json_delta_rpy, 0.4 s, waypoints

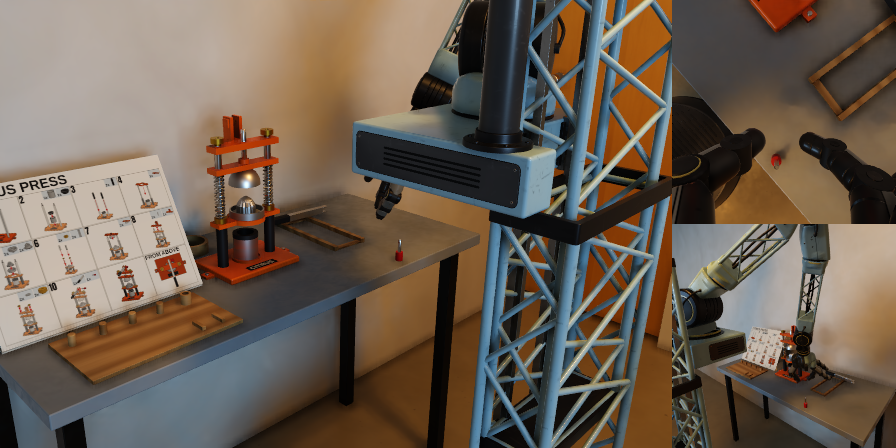R 461 -177 140, 30 24 -92, 72 -69 6, 34, tips 0 -31 176, 30 125 157, 0 26 178, -30 121 160. Base. Camera -520 963 629, 66 -67 -34, -71 -71 1

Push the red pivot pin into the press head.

{"arm": {"position": {"x": -34.0, "y": -29.5, "z": -39.7}, "rotation": {"roll": 2.4, "pitch": -2.8, "yaw": 5.6}, "grip": 0.21, "thumb": {"thumb_x": 0.0, "thumb_y": 1.6, "thumb_z": 0.4}, "index": {"index_x": 0.0, "index_y": 0.0, "index_z": 1.0}, "middle": {"middle_x": 0.0, "middle_y": 0.8, "middle_z": 0.0}, "ring": {"ring_x": 0.0, "ring_y": 4.2, "ring_z": -3.6}}}
